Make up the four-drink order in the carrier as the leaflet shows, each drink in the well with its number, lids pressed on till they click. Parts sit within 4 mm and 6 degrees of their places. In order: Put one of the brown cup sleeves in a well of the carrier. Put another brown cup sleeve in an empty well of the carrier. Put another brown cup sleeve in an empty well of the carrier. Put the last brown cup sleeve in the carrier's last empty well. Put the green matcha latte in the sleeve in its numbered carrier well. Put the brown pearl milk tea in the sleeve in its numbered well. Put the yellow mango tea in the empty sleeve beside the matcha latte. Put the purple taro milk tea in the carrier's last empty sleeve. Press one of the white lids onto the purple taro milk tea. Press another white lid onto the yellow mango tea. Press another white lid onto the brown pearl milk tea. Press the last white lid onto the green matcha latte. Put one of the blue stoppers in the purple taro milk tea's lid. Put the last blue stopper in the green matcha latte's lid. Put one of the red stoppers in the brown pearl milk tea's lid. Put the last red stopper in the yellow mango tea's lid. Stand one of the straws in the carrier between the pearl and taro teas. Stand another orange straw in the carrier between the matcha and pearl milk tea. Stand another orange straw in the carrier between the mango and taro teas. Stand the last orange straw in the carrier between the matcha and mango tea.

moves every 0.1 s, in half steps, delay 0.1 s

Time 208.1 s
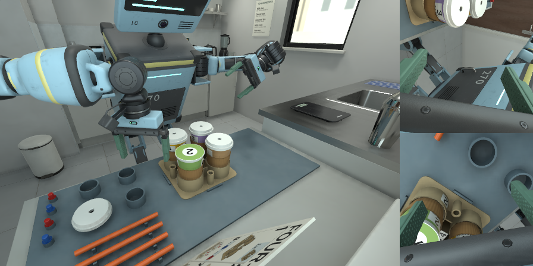C528 R461572347502600500401502514110e382519345 L532544428423553465447416490097e579532522

R405512450e416514524
R411522452e426516525
R420534455e434520526
R435554466
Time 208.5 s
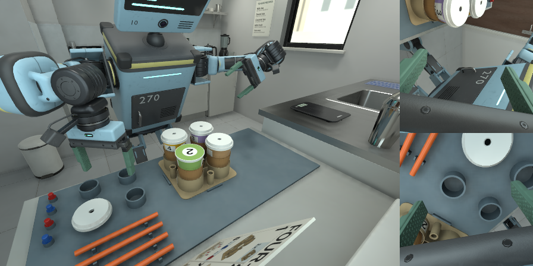C528 R441575336502600500401502514110e364523350 L532543428423553465447416490097e579531522

R454566476
R475568486
R487560493
R496534496
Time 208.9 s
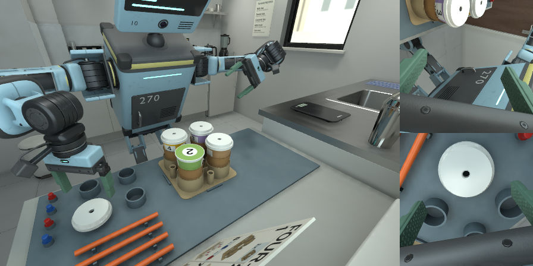C528 R430588331502600500401502514110e355529353 L532543428423553465447416490097e579532522

hold
R500500500
hold
R500504500
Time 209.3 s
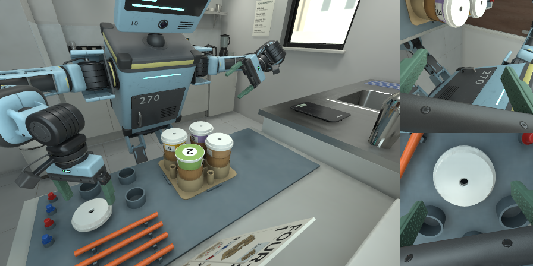C528 R429592330501600500401501514110e355530353 L532544428423553465447416490097e579532521

R501522492
R501544484498500502500
R499554488
R499550494
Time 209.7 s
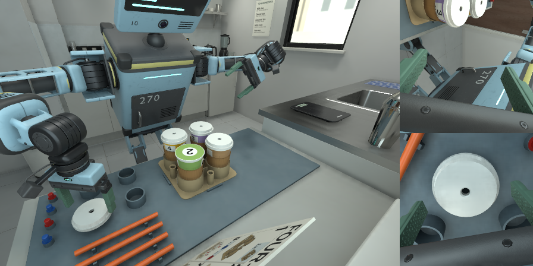C528 R429598328500600499401501514110e356531352 L532544428423553465447416490097e579532521

R500530498
hold
hold
R500498502500500500472
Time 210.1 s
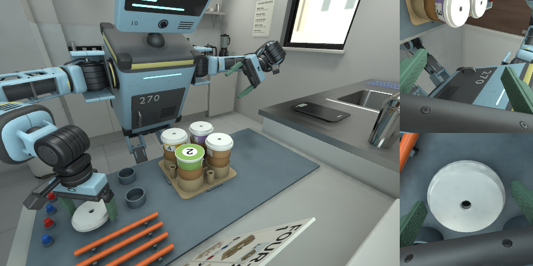C528 R429604328500600499401500514110e357534352 L532544428423553465447416490097e579532521

hold
R500500500
hold
hold
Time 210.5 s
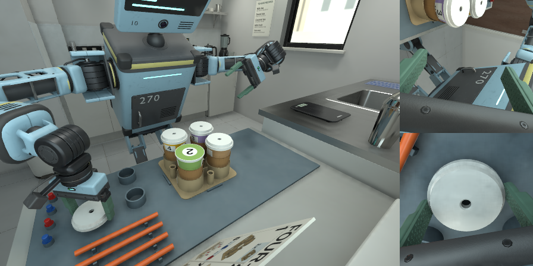C528 R429604328500600499401501514093e357534352 L532544428423553465447416490097e579532521

hold
R500474500e500484500
R502444500
R511418505
R521408510
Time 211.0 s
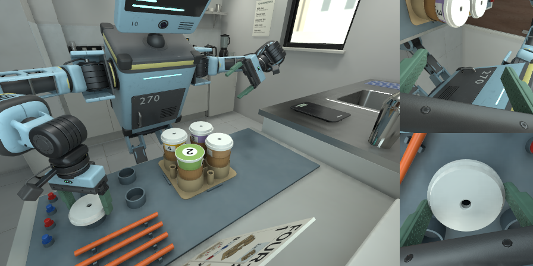C528 R429598328501600499401501514093e357531352 L532544427423553465447416490097e579532521

R542416520
R561432533
R578452541e564470476
R589470546e576474475
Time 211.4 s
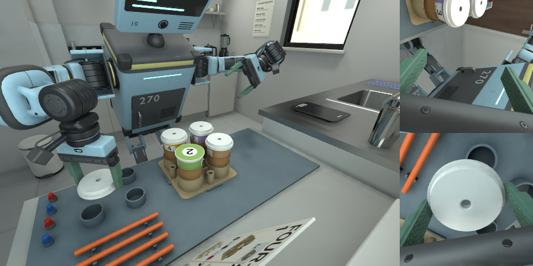C528 R440579333500600499401501514093e362526350 L532544428423553465447416490097e579532521

R591482548e580480477
R591484548e585482482
R593482548e587482486
R591486548e592482492
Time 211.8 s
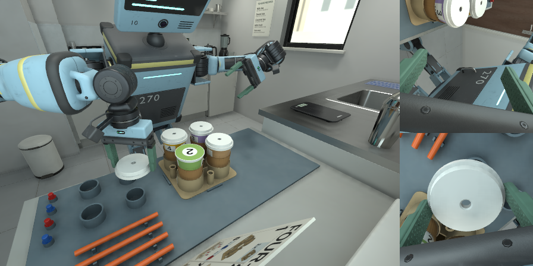C528 R459575343500600499401500514093e380520345 L532544427423553465447416490097e579531522

R593482548
R591486548
R591484548
R587486546
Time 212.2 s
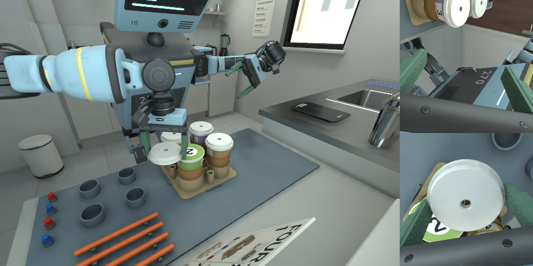C528 R477572353500600499401500514093e400517344 L532544428423553465447416490097e579531522

R570496538
R549504526
R523506512
hold
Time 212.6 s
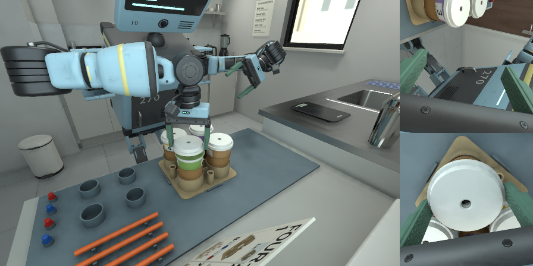C528 R493570361500600499401500514093e416516347 L532544428423553465447416490097e579531522

hold
hold
R500510502e498498500
R500520504e496504498
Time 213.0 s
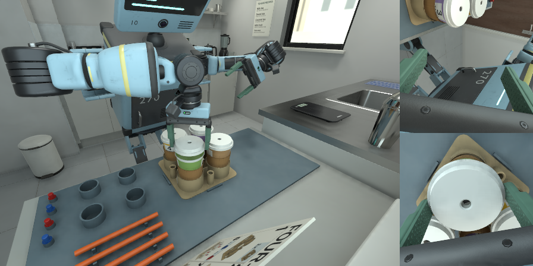C528 R493571361500600499401501514093e417516347 L532544428423553465447416490097e579531522

R498522504e498506498
R500520502500500498500
R500518500
R500516498
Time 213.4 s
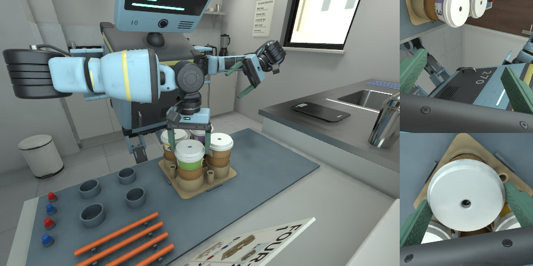C528 R493575362501600499401501514093e416517347 L532543428423553465447416490097e579531522

R500508500
R500504500
hold
hold
R500510500
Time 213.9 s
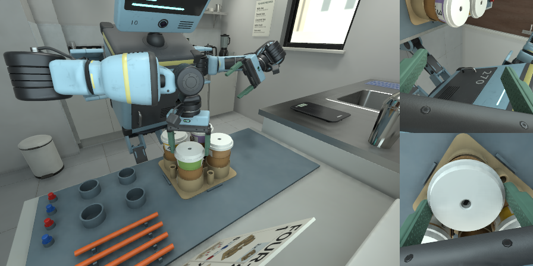C528 R493576362501600499401501514093e416518346 L532544428423553465447416490097e579531522

R500516500
R500520500
R500524500
R500526500
hold
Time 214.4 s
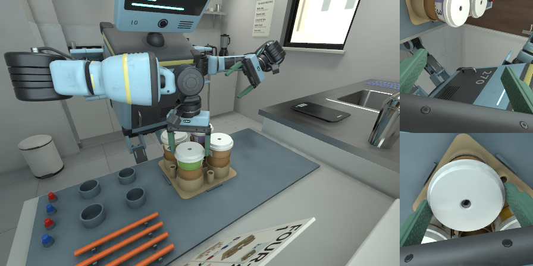C528 R493577362501600499401501514093e417519346 L532543428423553465447416490097e579531522

hold
R500512500
R500502500
R500500500
R500500500502500500510
R500500500500500500508
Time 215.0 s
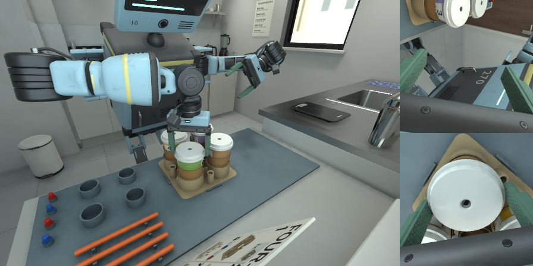C528 R493577362501600499401501514093e417519346 L532544427423553465447416490097e579532522

hold
hold
hold
hold
R500472500
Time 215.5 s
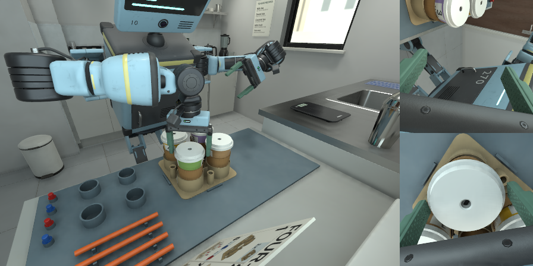C528 R493577362501600499401501514101e417519346 L532543428423553465447416490097e579531522

R494446499
R469444491
R438462482502500500460
R415488476502500500460e413494488
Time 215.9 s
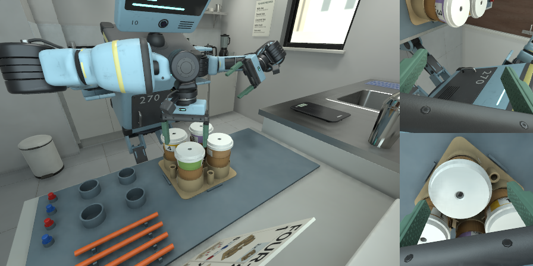C528 R488567361501600499401501514101e414515346 L532544428423553465447416490097e579531522

R405514475500500500460
R403528473500500500460
R403530473500500502461
R403530473
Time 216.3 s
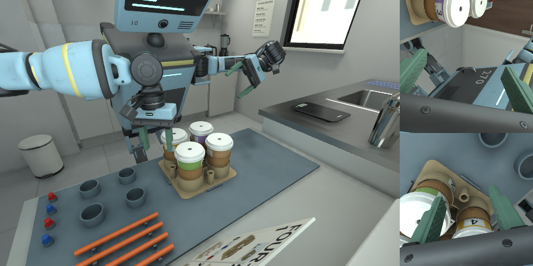C528 R468570355502600500401502514049e393516344 L532544428423553465447416490097e579532522

R403528475e401520513
R403528473e401522519
R403528473e402524527
R403528473e407526533
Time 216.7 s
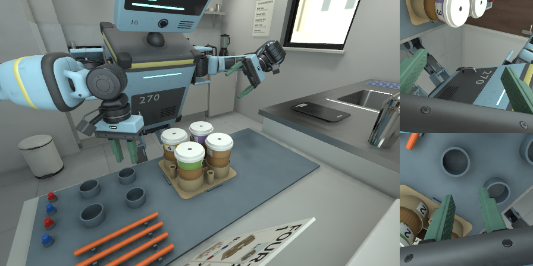C528 R447576349501600499401501514032e372522347 L532543428423553465447416490097e579531522

R403530475e409526540
R405526473
R403528473
R403528473
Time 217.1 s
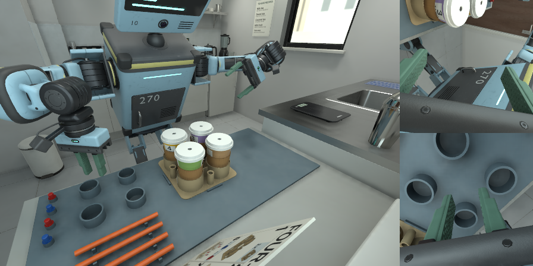C528 R426582343501600499401501514032e352527355 L532544428423553465447416490097e579532522

R403528475
R407528472
R411528474
R432530480
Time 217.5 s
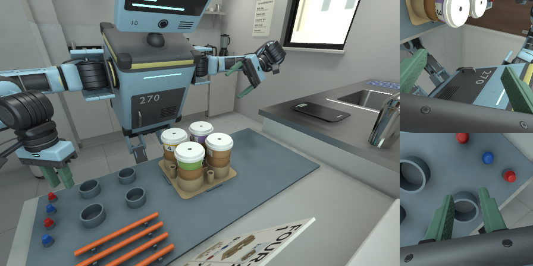C528 R408588338501600500401501514032e336532368 L532543428423553465447416490097e579532522

R457530488
R479518494
R494506499
hold
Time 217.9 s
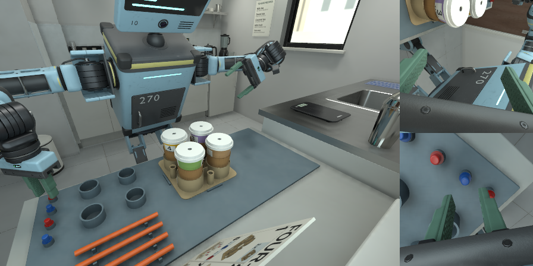C528 R398593335501600499401501514032e330534374 L532544428423553465447416490097e579532522

hold
R499520492
R497540484
R497548486
R499542492
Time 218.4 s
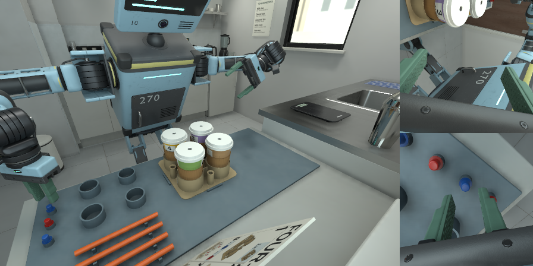C528 R397598333501600499401501514032e331534373 L532544428423553465447416490097e579532522

R500526496
hold
hold
R500500500500500500475
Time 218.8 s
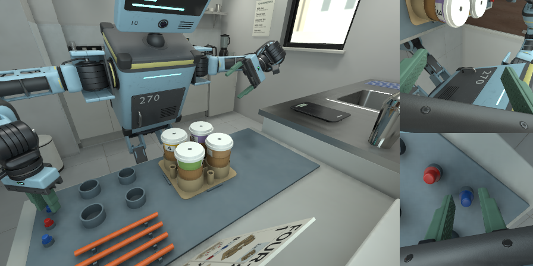C528 R397604332501600499401501514032e332535372 L532544428423553465447416490097e579532521

hold
hold
hold
hold
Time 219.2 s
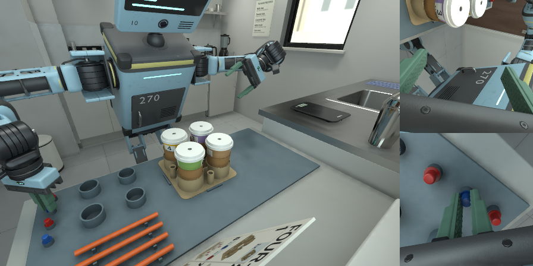C528 R397604332501600499401501514012e332535372 L532544428423553465447416490097e579532522

hold
R500468500
R500436500
R504410504
R513398509
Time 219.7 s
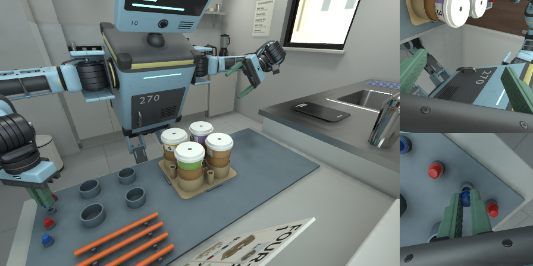C528 R397597332501600499401501514012e331534373 L532544427423553465447416490097e579532521

R534402521
R555420535
R577446547
R589468556e552472451 Le502500500
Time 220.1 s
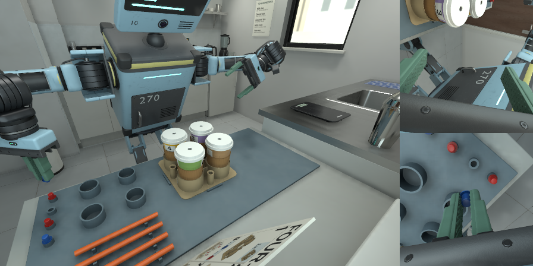C528 R402579335501600499401501514012e334532370 L532543428423553465447416490097e579532522

R594484562e560466450
R594488562
R594492562
R594490562
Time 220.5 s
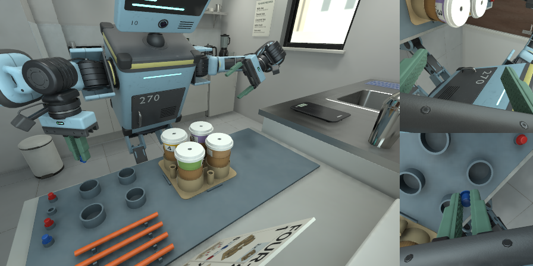C528 R423572349500600499401500514012e347525359 L532544428423553465447416490097e579532521

R594492562
R594490562e601468461
R596490560e610466468
R596490560e616466477
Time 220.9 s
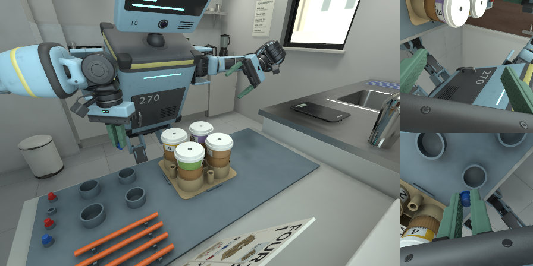C528 R444570363500600499401500514012e368519348 L532544427423553465447416490097e579532521

R594490562
R594490562
R594490562
R594490560e616478514
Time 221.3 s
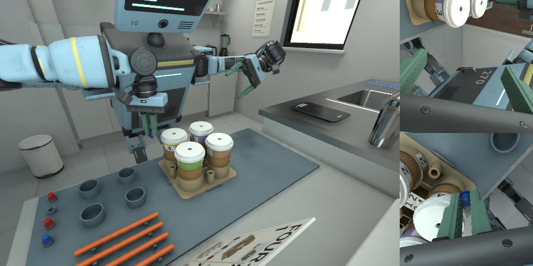C528 R462568374500600499401500514012e393513345 L532544427423553465447416490097e579532521

R596490560e615476524
R596490562e611482530
R594490562e606486537
R590492558
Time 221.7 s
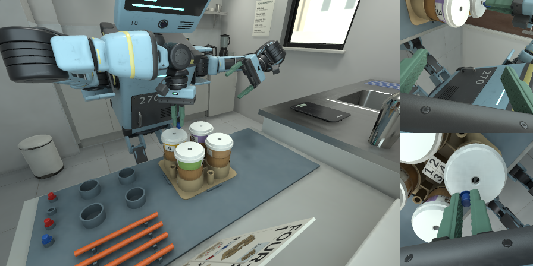C528 R485565389500600500401500514012e419509349 L532543428423553465447416490097e579532521

R575500547
R551508533
R526508516
R508504503
